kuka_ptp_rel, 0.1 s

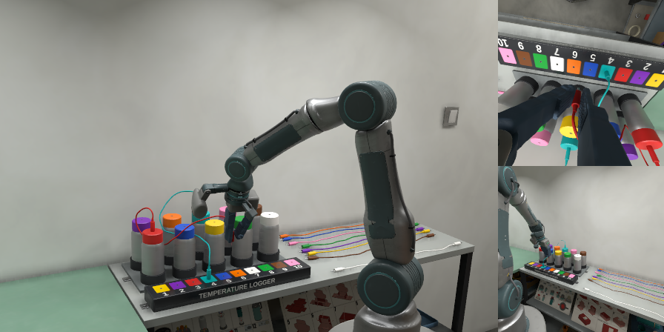R joints -15 7 118 -18 41 49, 513 76 166, 31 -13 -94, 37 93 0, 11. Torso joints 18. Base. Camera -544 979 691, 72 -66 -22, -67 -74 3

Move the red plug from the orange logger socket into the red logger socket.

PTP_REL {A1 -3.14, A2 2.59, A3 -3.72, A4 -1.42, A5 3.43, A6 7.44}
GRIP(0.0)
